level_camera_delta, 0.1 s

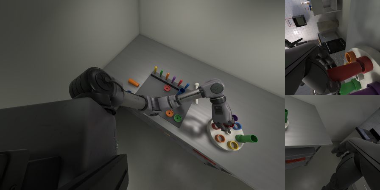R 380 391 -393, 0 100 0, 99 0 15, 96, tips 15 -12 123, 26 105 124, 5 106 125, -16 106 122, -40 102 103. L 446 535 71, 78 48 -40, 47 -3 88, 30, tips 14 -23 124, 22 -67 126, 5 -68 125, -12 -43 55, -28 -41 51. Base. Head 81 66. Camera 1530, 0 91 41, 100 0 0

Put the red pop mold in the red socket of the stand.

R500500500 L500500500499500500485t502481495i499511497m500508497r500500500l500500500 B500500500
